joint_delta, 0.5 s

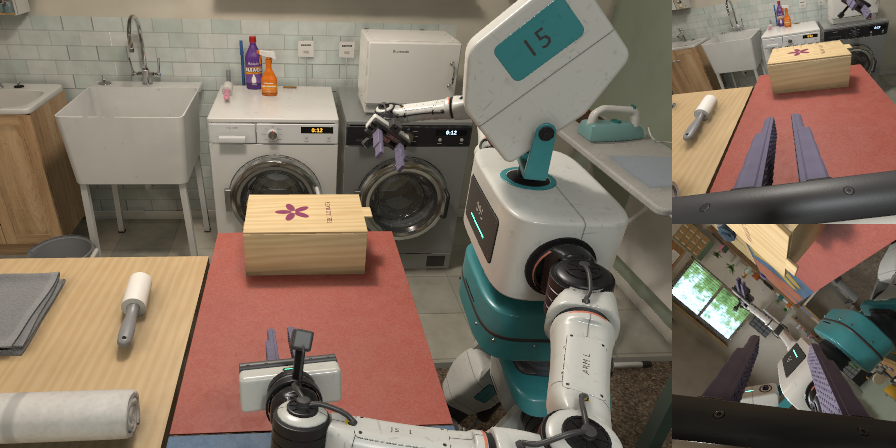R joints 46 106 -64 85 0 105 -141, 280 -408 226, 3 99 -15, -84 -6 -54, 61. L joints 85 71 -82 78 -21 74 -83, 512 268 204, 17 -94 -31, -98 -17 0, 20. Torso joints 318. Base. Camera 446 893 773, -2 -87 -50, -100 0 3

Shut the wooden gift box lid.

done
